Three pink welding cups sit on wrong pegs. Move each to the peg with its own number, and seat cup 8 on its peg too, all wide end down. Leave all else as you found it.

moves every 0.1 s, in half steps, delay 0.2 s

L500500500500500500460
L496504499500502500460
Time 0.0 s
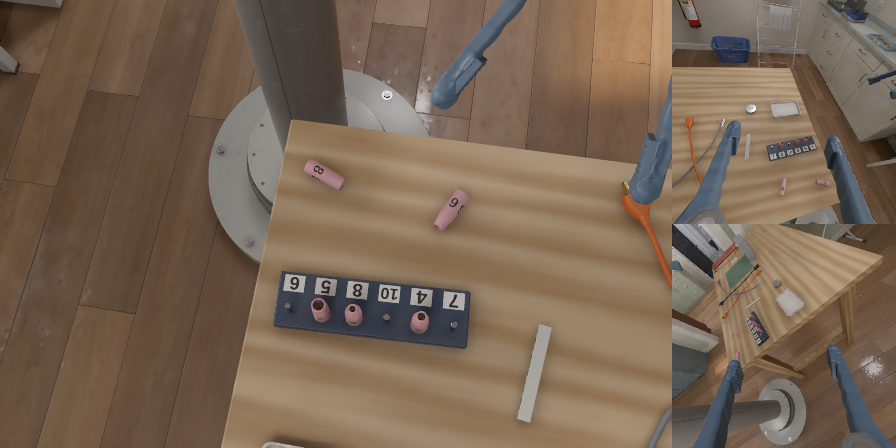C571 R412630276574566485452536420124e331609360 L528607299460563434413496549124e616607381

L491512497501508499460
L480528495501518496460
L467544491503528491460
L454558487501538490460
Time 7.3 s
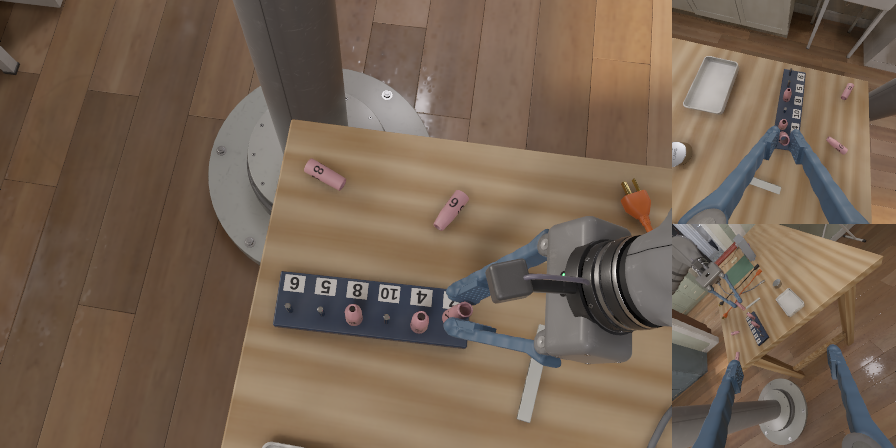C571 R412630276574566485452536420124e331609360 L519659283448585507513500599014e596614349

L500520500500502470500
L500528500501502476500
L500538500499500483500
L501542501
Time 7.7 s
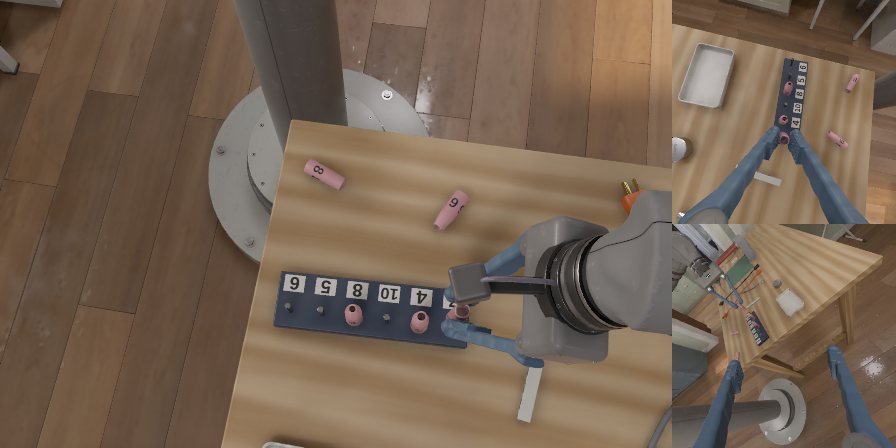C571 R412630276574566485452536420124e331609360 L519661283460591508514498599014e594612345

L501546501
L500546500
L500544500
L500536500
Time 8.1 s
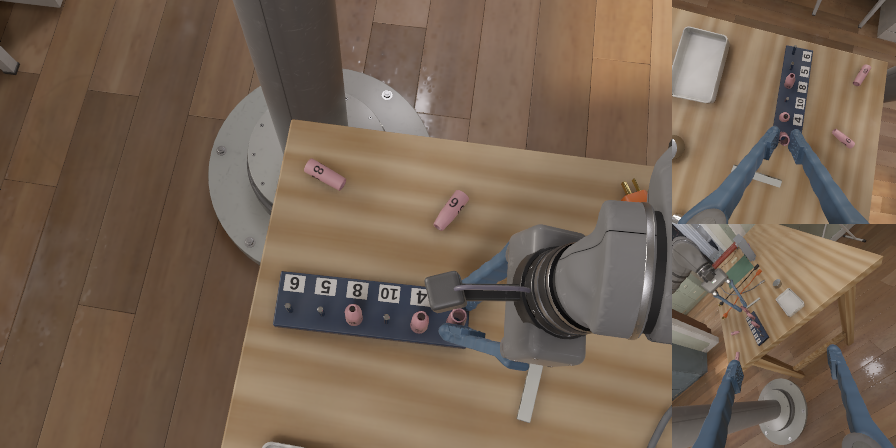C571 R412630276574566485452536420124e331609360 L519668283465593507514497599014e593612344

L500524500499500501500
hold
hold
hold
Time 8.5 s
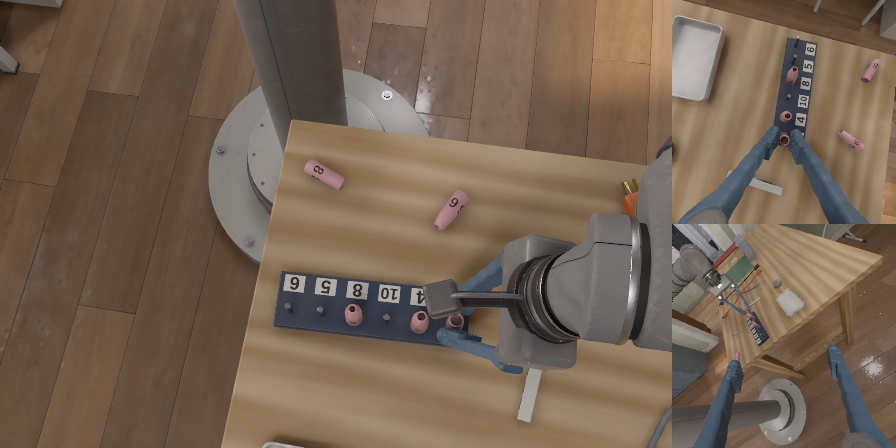C571 R412630276574566485452536420124e331609360 L519673283465593507514498599014e592615345

hold
L500506500500500500514
hold
hold
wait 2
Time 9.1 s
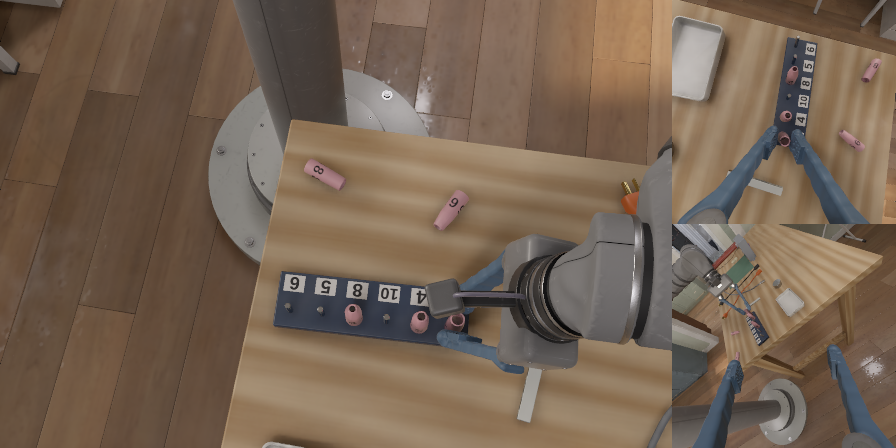C571 R412630276574566485452536420124e331609360 L520673283465593507514498599027e593615345

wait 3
L500488500
L499474501
L493454502502500504500
L483442503500500511500
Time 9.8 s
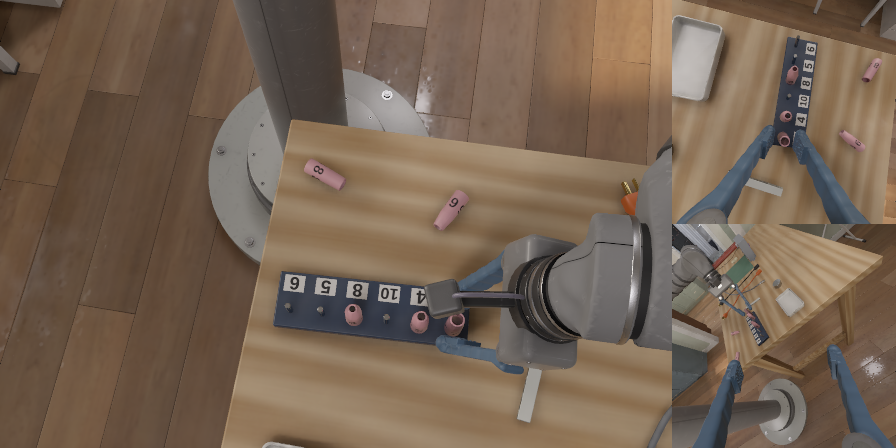C571 R412630276574566485452536420124e331609360 L519673283465593507514498599028e592615345

L469450504501500523500
L456466506500500530500
L456484506501500528500e498536514
L463492504501500525500e496534513
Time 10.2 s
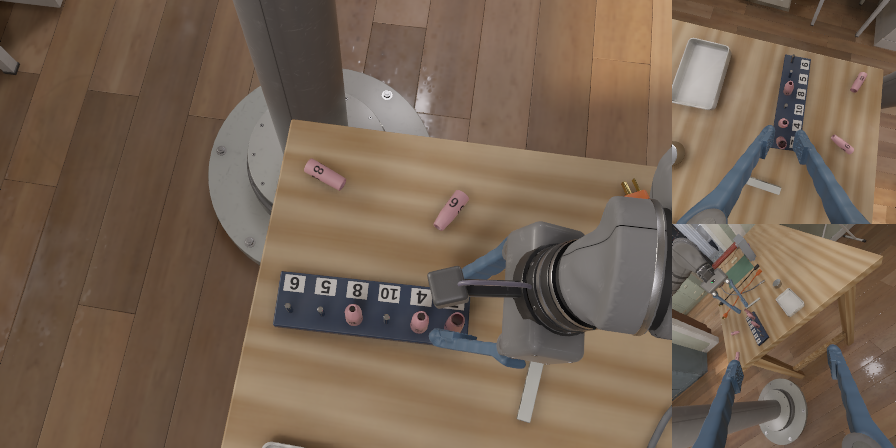C571 R412630276574566485452536420124e331609360 L516665283458591507514499599028e593613345

hold
hold
hold
hold
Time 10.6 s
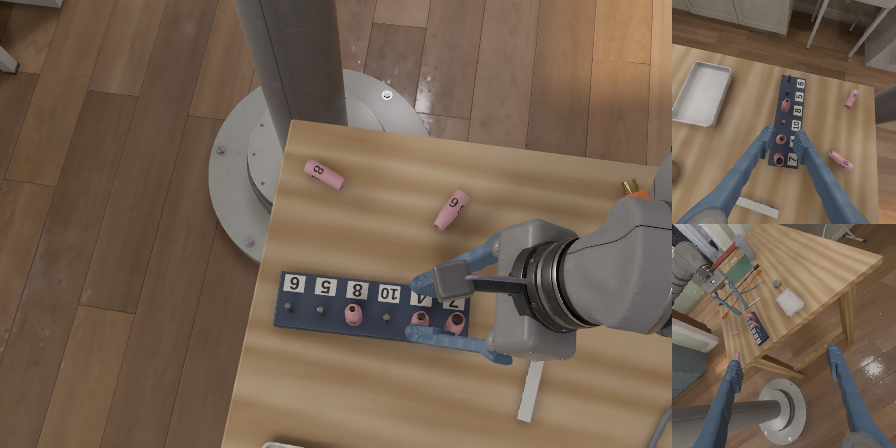C571 R412630276574566485452536420124e331609360 L511664284448585507514500599028e593618347

hold
L500508500
L499518501
L499534501
L500546500
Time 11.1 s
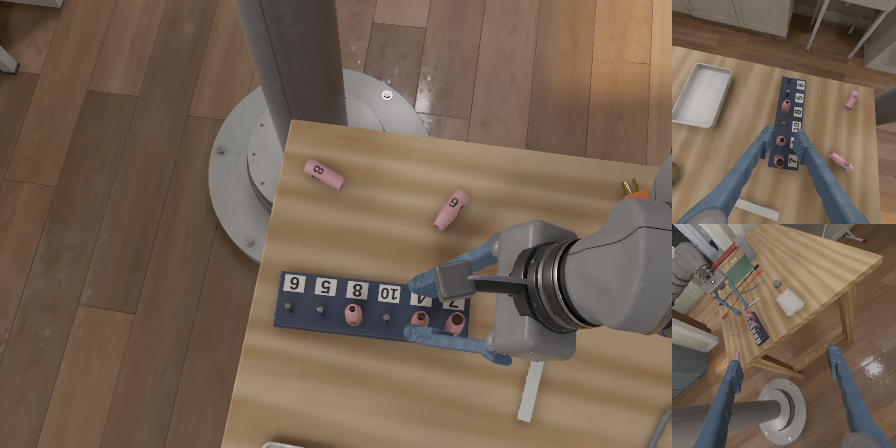C571 R412630276574566485452536420124e331609360 L511664284447584507514500599028e593619347

L500546500
L500538500
L500524500
L500512500
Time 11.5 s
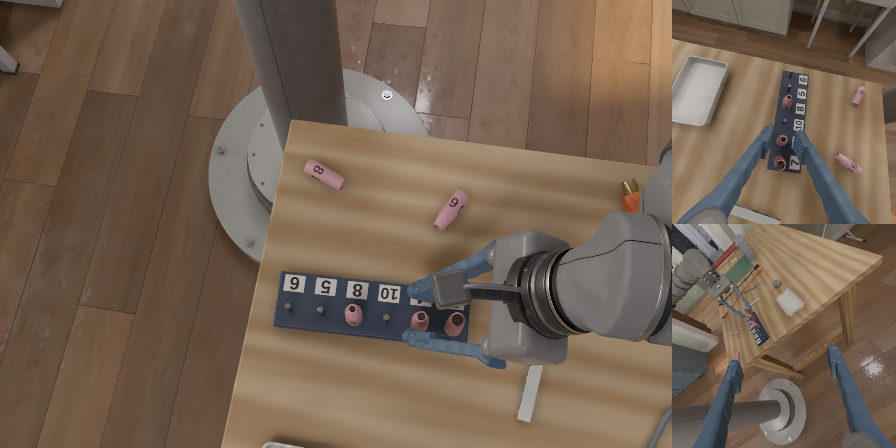C571 R412630276574566485452536420124e331609360 L511670284447584508514500599028e592621348

hold
hold
hold
L500500500500498500481
hold
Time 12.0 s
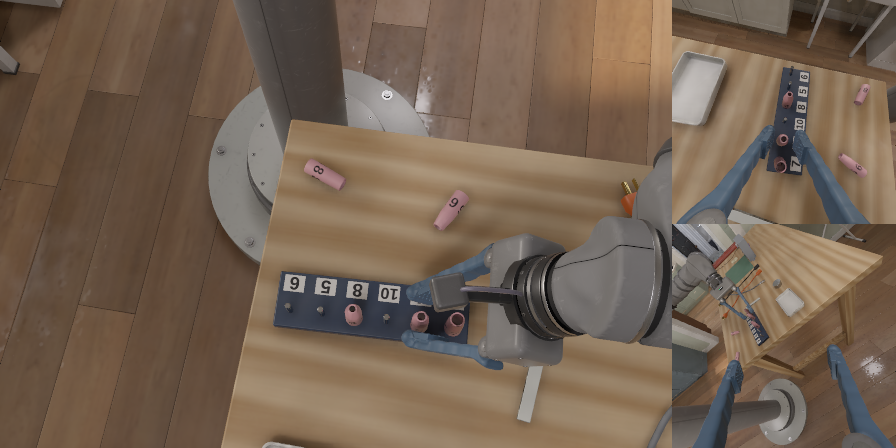C571 R412630276574566485452536420124e331609360 L511673284447584507514500599028e592622348

hold
hold
hold
hold
hold
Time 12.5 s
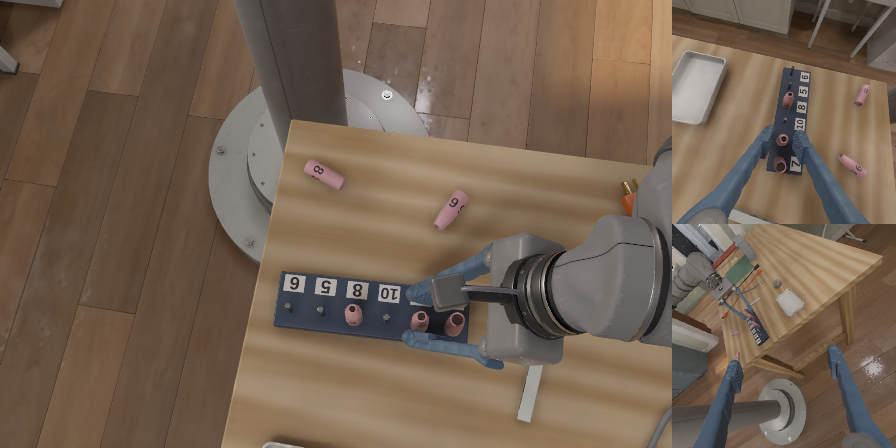C571 R412630276574566485452536420124e331609360 L511673284447584507513500599019e592622349

hold
L500500500500500500495
hold
hold
L500488500
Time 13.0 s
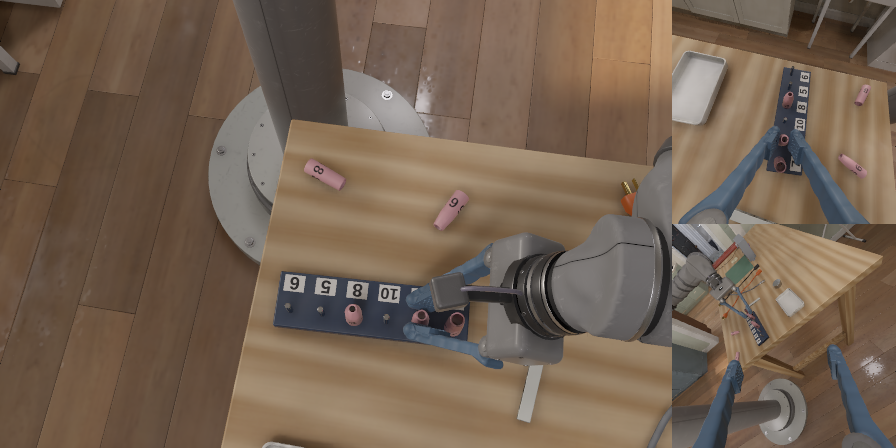C571 R412630276574566485452536420124e331609360 L511673284447584507513500599013e592622349

L500474500
L500450500
L497432500
L485420502500504500500
L465420506500506500500
